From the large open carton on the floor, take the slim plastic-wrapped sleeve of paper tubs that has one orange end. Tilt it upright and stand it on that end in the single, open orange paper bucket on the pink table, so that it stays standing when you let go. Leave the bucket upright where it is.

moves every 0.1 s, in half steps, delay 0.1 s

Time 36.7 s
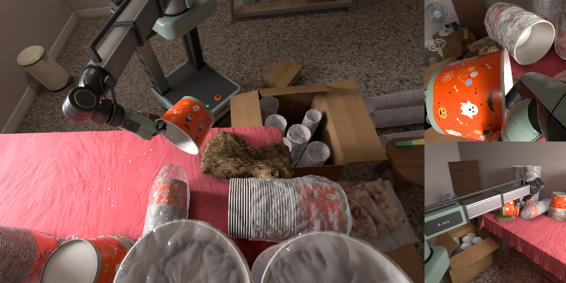C561 R443635344526577558571525434000t514537624i523547624m507549625r490544556e412594355

R472484498467492499500
R469486495467492499500t503517494
R469488495466492500500
R465492493466490500500
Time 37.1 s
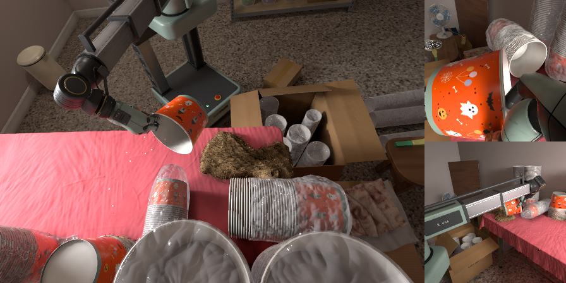C561 R437633343525588542575510434000t514538624i523547625m506550625r490544556e407590362

R463494493466490500500
R460496489467490502500
R459496488467490502500
R457498484467488502500
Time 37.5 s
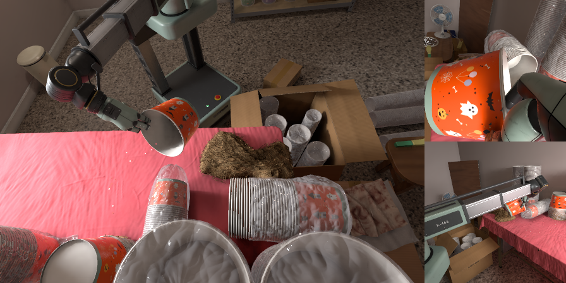C561 R430632341522595523579496438000t514538624i523547625m506550625r490544556e401589368

R454500484468486503500
R450504482468486503500
R449506477468486503500i498494498m500494498
R448508476468484503500
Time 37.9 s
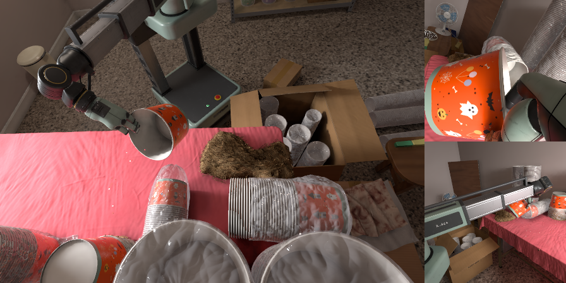C561 R421632337519598504583486447000t514538624i523547625m506550625r490544556e394590370

R448510476469484505500
R448512473471482504500m499495497
R448512473471482504500
R447514471471480504500
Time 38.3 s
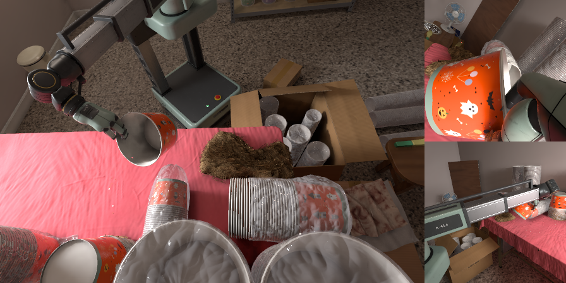C561 R411634332517598486589479459000t514538624i523548625m507550626r490544556e385593370

R447514471471480504500
R449516470474478504500
R452516468474478504500
R452518468474478504500
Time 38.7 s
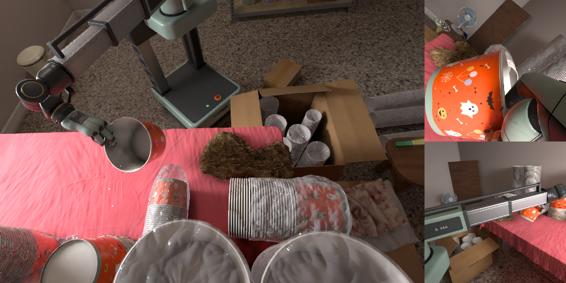C561 R401637326518594471594475476000t514538624i523548625m507551625r490544556e375597367

R455518468472478503500
R455518468472480503500
R455518468472480503500
R458518469474480504500
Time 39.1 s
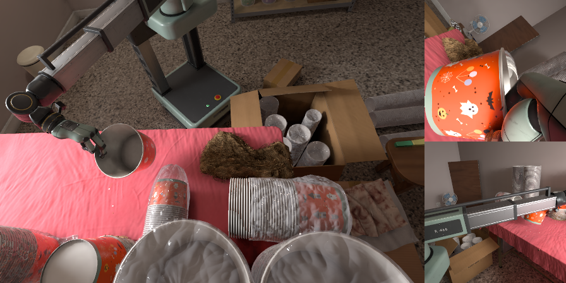C561 R392640320521588457596474494000t514538624i523548625m507551625r490544556e365602362

R459520468472478505500
R461524469471480504500
R462526471471480504500
R466526473474482504500
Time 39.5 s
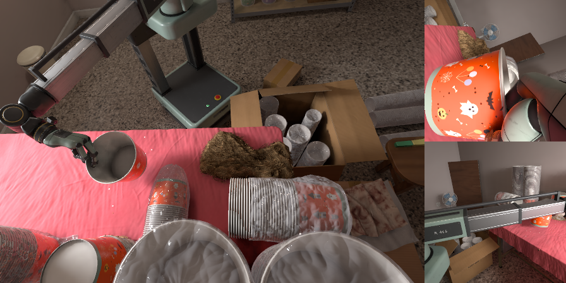C561 R384644313525580445597477512000t514539624i523548625m507551625r490544556e356608357

R471528477476484505500
R479530485480488502500
R490526493487492502500
R496516498493496500500t504517494i499494498m499493497
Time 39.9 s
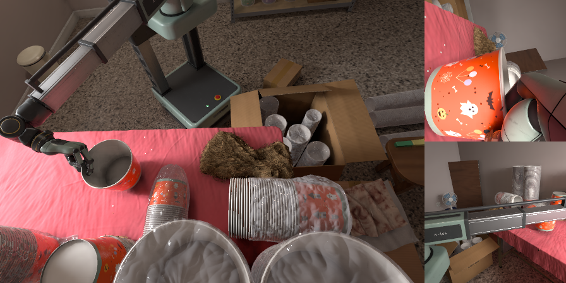C561 R379649309530571436595482525000t514539624i523548625m507551625r490544556e350615354

hold
hold
hold
hold
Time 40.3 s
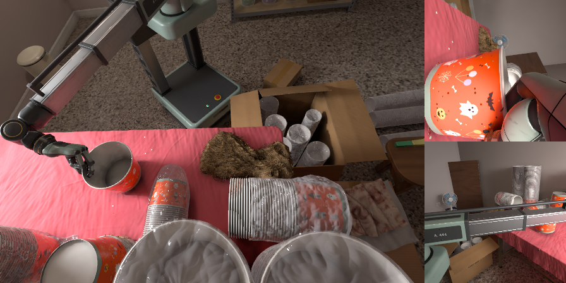C561 R378651308531569434595483527000t515538624i524547625m507551625r490544556e349617354

hold
R504498499
hold
hold
R503498500
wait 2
R506498495
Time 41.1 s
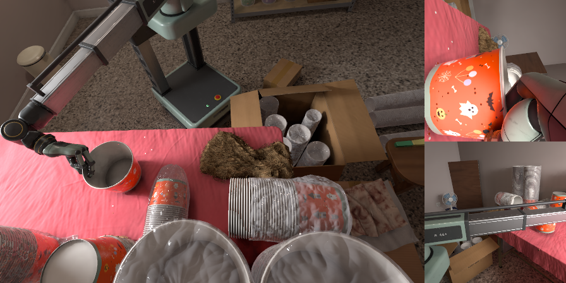C561 R378651308531569434595483527000t515538624i524547625m507551625r490544556e349617354

R513498491
R518498484499500498500
R522502482499502496500
R520508483
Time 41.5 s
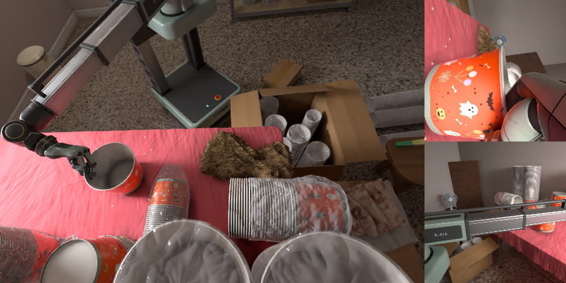C561 R381651306531568434595483527000t515538624i524547625m507551625r490544556e351617352

R518512484
R513514491
R508512494t503513495i498496498m499494497
R504508499t501504499i499499500m500498499
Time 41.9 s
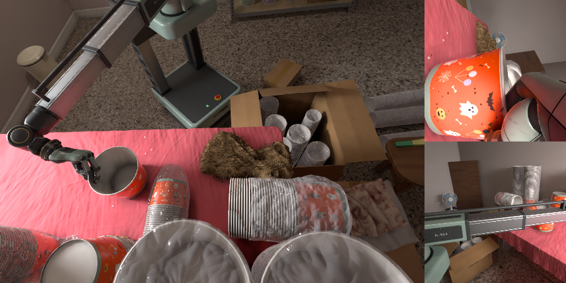C561 R383654304532568434595481526000t515538624i524547625m507551625r490544556e353620350

Rt500499500i500501500m500501500
hold
Ri501502501m500502500
Rt501500499i501503501
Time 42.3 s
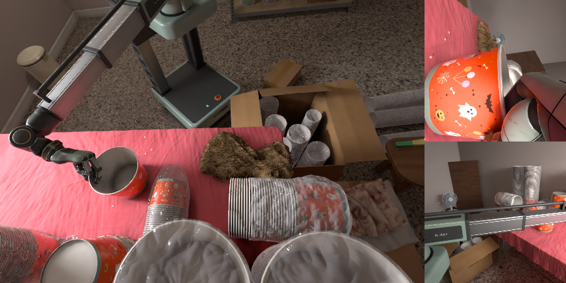C561 R384655304532568434595481527000t514535625i524547624m507551625r490544556e353621350

Rt501498499i501505501m500503500
Rt501494499i500510500m500508500r500499503
Rt500491500i500518501m500510500r500497506
Rt500490501i500516500m500511500r500497507
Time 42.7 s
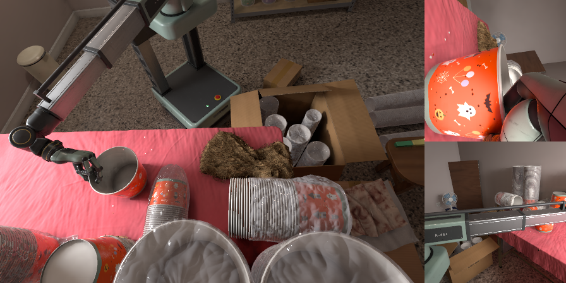C561 R384655304532568434595481526008t515532624i524553626m507557625r490543557e353621350

Rt500490501i500514500m500511500r500498506
Rt500494500r500500504
Rt500498500r500500503
Rt500501500
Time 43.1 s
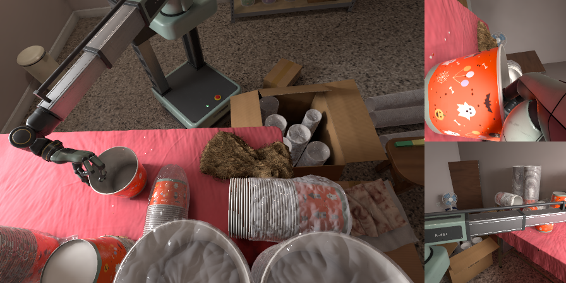C561 R384655304532568434595481527033t515521624i524569625m507570625r490540565e353621350

Rt500502500
R499490506
R497480512
R497466520
R498458524
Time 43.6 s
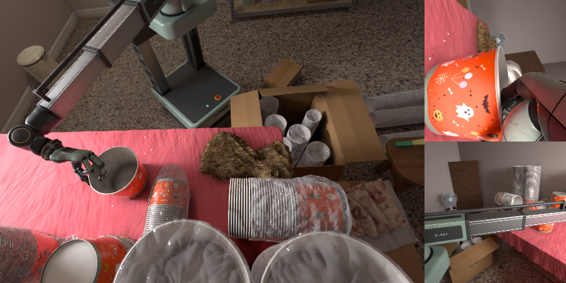C561 R383653305532568434595481526032t515523624i524570625m507570625r490540566e353620351

R502450526
R505446524
R509442523
R512442521
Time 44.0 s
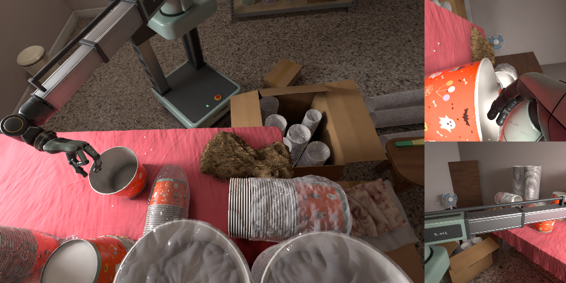C561 R383645309532568434595482526032t515523624i524570625m507570625r490540566e353613355

R513450518
R511460512
R507476507
hold
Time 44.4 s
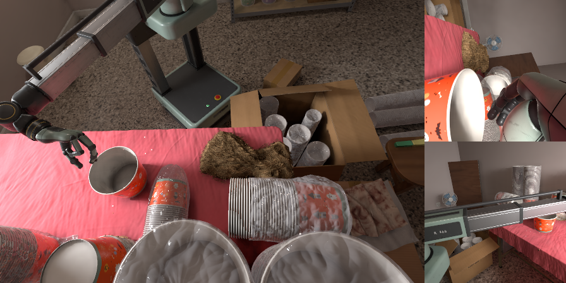C561 R385636313532568434595482526032t515523624i524570625m507570625r490540566e355604358

hold
hold
hold
Rt500494501i500510500m500504500r500500501
Rt498474501i500530497m499518500r499502515
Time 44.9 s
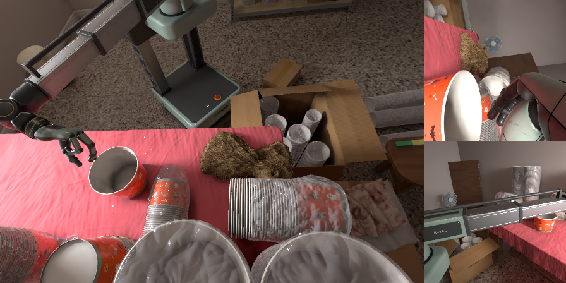C561 R385635313532568434595481527032t515523624i524570626m507570625r490540566e355603359

Rt499456493i498547488m499537495r497525542
Rt500454485i497543484m498550485r497562546
Rt499466482m498537486r498586519
Rt500482487i499514491r500565496
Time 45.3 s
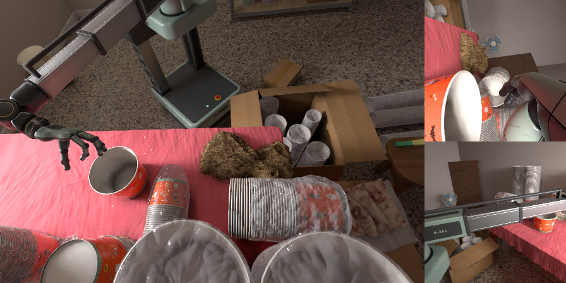C561 R385635313532568434595481527096t514475617i522620613m505616617r487581616e355603359

Rt501493493m499509494
Rr501509495
R504498499r500503498
R516498496504502502500
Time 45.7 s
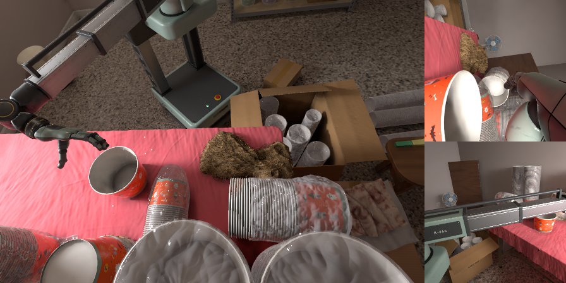C561 R385635313532568434595481527096t515464607i521629607m504630608r488630605e355603359

R534498493506504505500
R557500486511508509500
R576500482515510511500
R594500477519512516500
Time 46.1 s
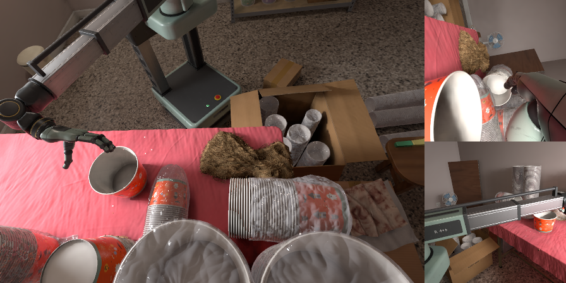C561 R392635311527572436596484522096t515464607i521629607m504630608r487631605e361602357

R610500475523514518500
R619502473523514518500
R621502472521516519500
R619504471521516519500
